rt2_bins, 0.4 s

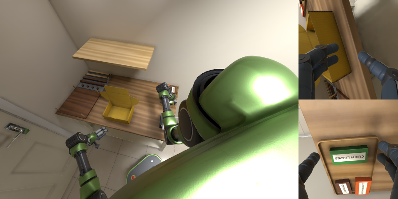R 404 -505 71, 9 -11 -99, 77 64 0, 101, tips 0 -60 146, 12 59 147, -12 58 147. L 504 74 71, 18 -77 -61, -2 62 -79, 33, tips 0 26 146, 12 -25 147, -12 -25 147. Base. Head -37 56. Camera 90 -44 919, 44 -34 -83, -61 -79 0

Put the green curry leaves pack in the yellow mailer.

0 133 121 124 128 128 127 59 128 132 128 128 126 128 128 125 128 128 128 128 128 128 128 188 128 128 128 128 128 128 128 128 128 128 128 128 128 128
